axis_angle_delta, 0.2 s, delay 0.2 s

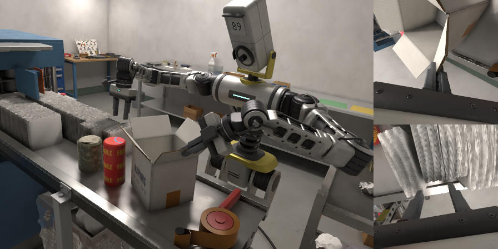R 390 -399 157, 12 1 -99, 11 -99 0, 51. L 521 71 216, 32 -70 -64, 27 72 -64, 2. Base. Camera 1035 467 541, -74 -58 -36, -64 76 10

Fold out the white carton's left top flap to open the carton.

right position: -0.4 5.1 0.6; rotation: -0.12 0.89 0.44 7.5; gripper: 6.0
left position: 2.9 -1.4 -0.4; rotation: 0.04 -0.01 -1.00 16.0; gripper: 0.0
